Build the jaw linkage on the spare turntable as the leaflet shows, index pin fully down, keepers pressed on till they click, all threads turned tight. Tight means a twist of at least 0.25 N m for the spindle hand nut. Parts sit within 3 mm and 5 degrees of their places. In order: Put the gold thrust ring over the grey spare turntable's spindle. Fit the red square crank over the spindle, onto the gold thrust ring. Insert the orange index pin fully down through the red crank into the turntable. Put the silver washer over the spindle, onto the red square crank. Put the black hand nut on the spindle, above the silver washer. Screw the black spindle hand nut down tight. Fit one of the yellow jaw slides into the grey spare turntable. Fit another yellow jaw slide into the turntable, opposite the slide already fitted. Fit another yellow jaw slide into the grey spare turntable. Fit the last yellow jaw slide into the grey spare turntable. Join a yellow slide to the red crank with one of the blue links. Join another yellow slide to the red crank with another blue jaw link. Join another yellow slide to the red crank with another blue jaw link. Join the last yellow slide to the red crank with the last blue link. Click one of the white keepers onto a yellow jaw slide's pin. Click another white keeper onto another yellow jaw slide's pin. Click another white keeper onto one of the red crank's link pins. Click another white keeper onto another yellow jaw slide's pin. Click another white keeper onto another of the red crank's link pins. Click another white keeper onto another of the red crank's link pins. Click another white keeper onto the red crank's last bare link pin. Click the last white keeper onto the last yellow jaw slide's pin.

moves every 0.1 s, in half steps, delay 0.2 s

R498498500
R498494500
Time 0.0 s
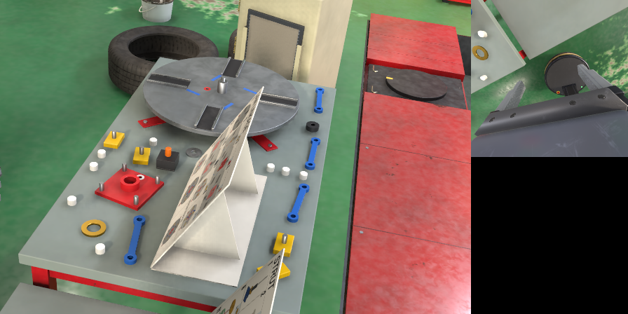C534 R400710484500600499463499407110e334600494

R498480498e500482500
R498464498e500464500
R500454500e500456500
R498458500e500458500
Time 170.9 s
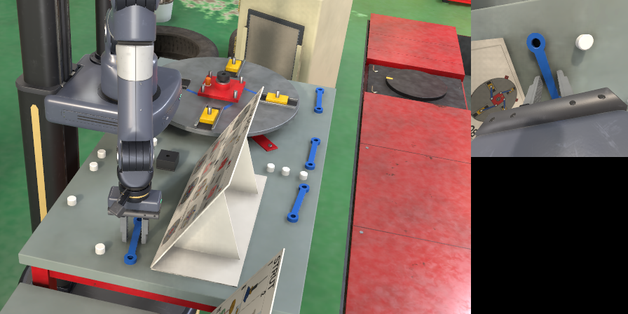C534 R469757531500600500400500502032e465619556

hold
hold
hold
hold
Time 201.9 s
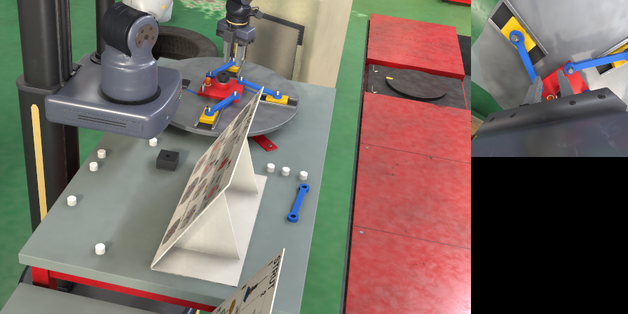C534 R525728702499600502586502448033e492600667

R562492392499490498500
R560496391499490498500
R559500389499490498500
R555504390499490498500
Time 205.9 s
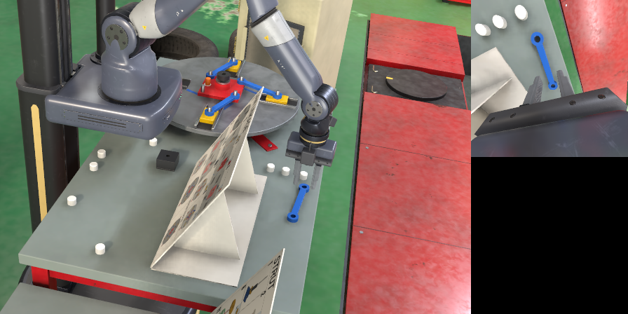C534 R567742574500600501596500471033e518618597

R490554510
R494554508
R497542503
R497528500
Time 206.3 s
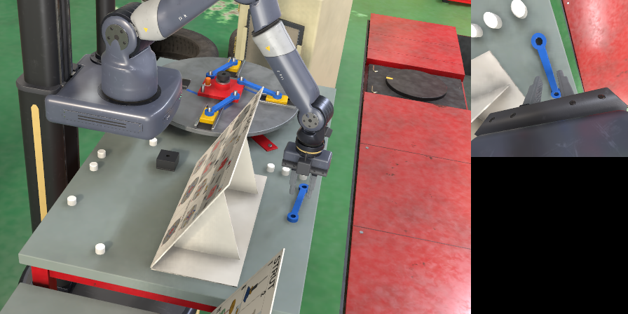C534 R566752576499600500596501471033e523625596

R497516500
hold
R500500500
R500498500499500498468
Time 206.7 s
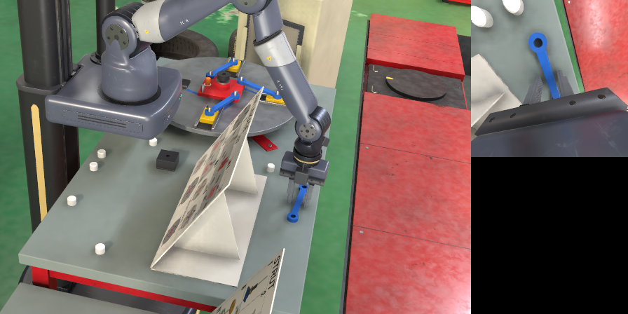C534 R566757576500600500596500471033e524628595

R497500500
R497498500500500500500
hold
hold
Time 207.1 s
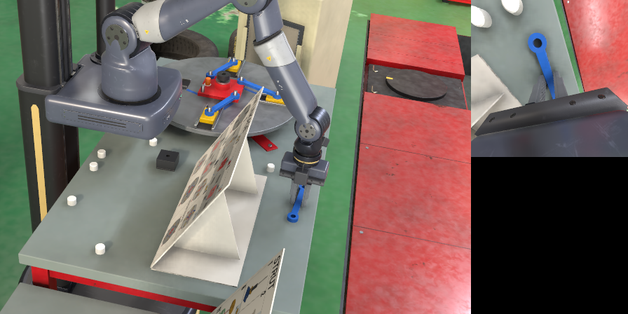C534 R566757576500600499596500471016e524628596

hold
R498496501
R498484501
R497470500
R497456500
R500450500
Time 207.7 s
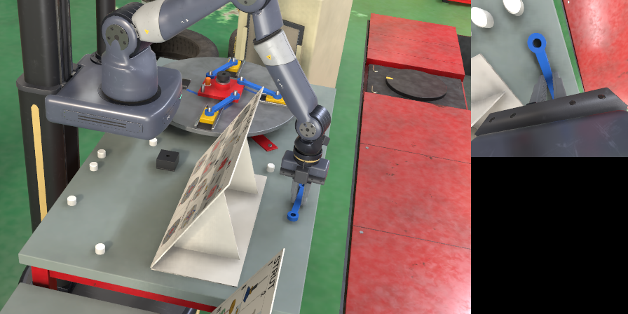C534 R566754576500600500596500471016e523626596

R500458500
R500474500
R497488500
hold
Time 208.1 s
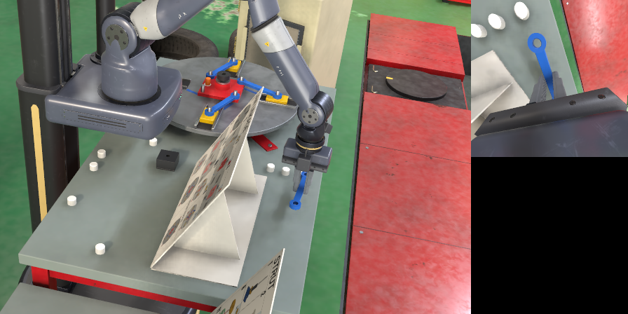C534 R566746576500600500596500471016e520620598

hold
hold
R498482504
R497468513
R492458538500494500500
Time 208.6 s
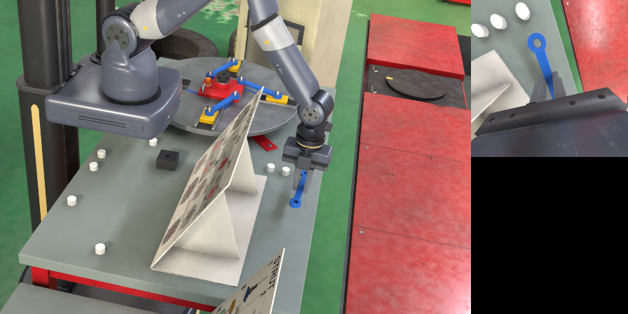C534 R565745576500600500596500471016e519619598

R485460567500486500500
R476470597500478500500
R470484615500472500500
R465494622501466502500
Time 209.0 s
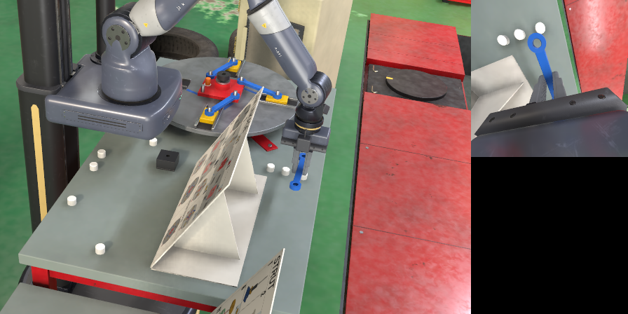C534 R563737590500600499598500481016e516611607

R460494621503460500500
R455490618503458500500
R449482614501458502500
R443474610500456500500
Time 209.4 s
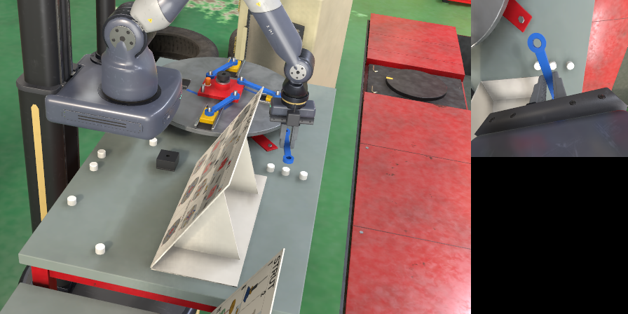C534 R555736616500600500600500509016e513605621

R437468606502454499500
R429466600503452500500
R424466596501454502500
R417470591501456502500
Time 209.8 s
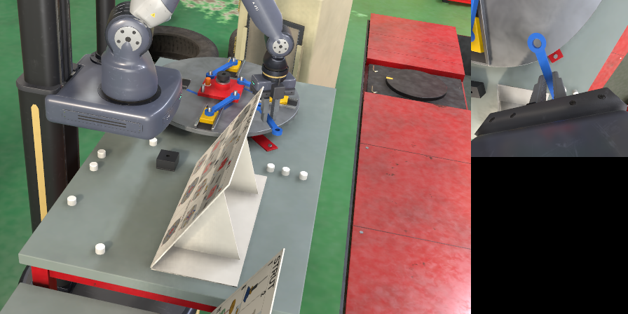C534 R542730639500600500591500542016e503597635

R413474590501456502500
R409478588501458502500
R407484585501462502500
R405490583501466502500
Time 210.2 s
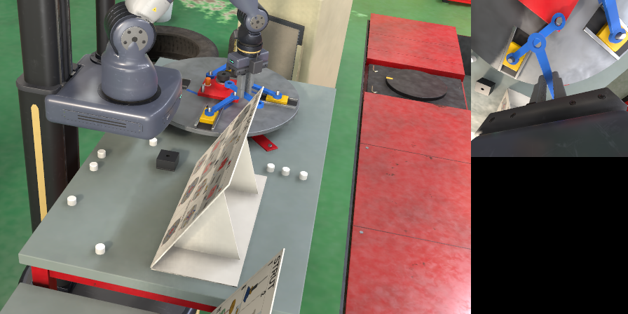C534 R524725658500600499573501568016e489591644

R402494583501470502500
R400500583501478502500
R403506580503488503500
R412512572
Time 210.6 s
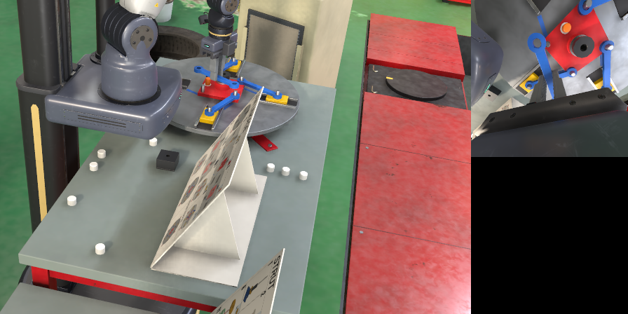C534 R503724676500600499557501582016e478589653

R423518564
R446522545501500502500
R470526527
R489524512
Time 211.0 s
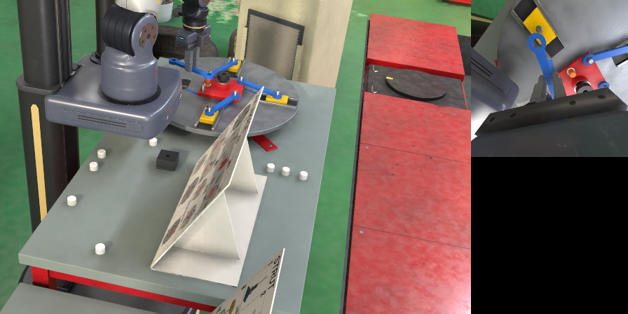C534 R486728690499600499555501584016e472591663

R497518503
hold
hold
hold
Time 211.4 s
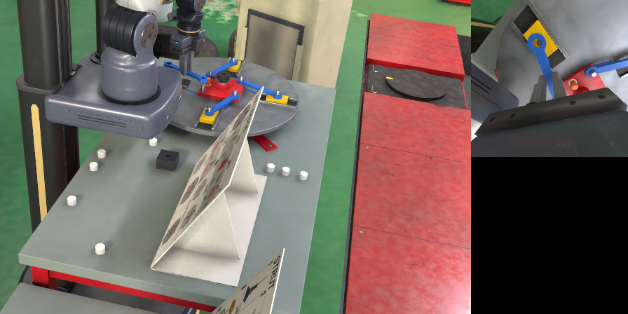C534 R486732691499600500555501584016e474594668

hold
R502500499
hold
R500500497
R500498497
hold
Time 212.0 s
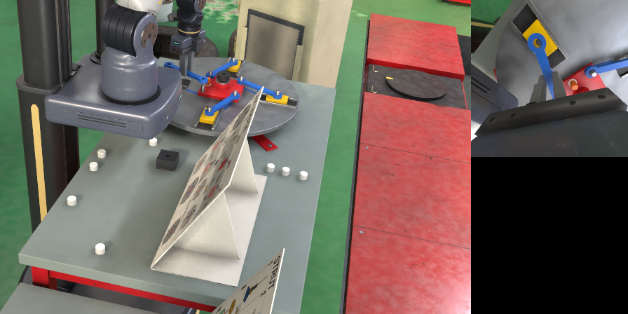C534 R486732691499600500555501584016e474594668

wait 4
R500500497
R499504498
R499506498
R499506498
